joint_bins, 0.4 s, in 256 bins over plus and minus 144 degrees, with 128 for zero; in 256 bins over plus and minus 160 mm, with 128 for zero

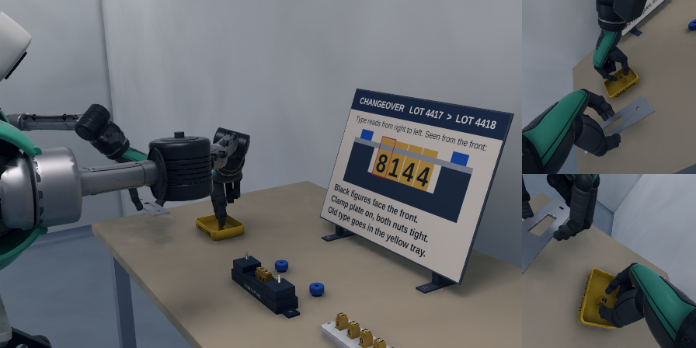R joints 95 -1 -95 54 107 -49 -27, 563 173 42, 1 0 -100, 24 97 1, 12, tips 15 28 124, 15 66 126, 6 44 74, -10 40 66, -22 40 59. L joints 62 82 -55 141 55 -73 61, 419 235 86, 0 0 -100, -100 -1 0, 30, tips 15 -23 124, 23 -68 125, 7 -69 126, -10 -43 56, -22 -41 51. Torso joints 231. Base. Camera 11 -1055 511, 46 85 -27, 87 -48 -4

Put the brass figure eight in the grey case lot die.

135 137 126 141 127 129 139 34 128 128 128 128 128 128 128 128 128 128 128 128 128 128 129 128 128 128 128 128 128 128 42 128 128 128 128 128 128 128 128 128 128 128 128 128 128 128 128 128 128 128
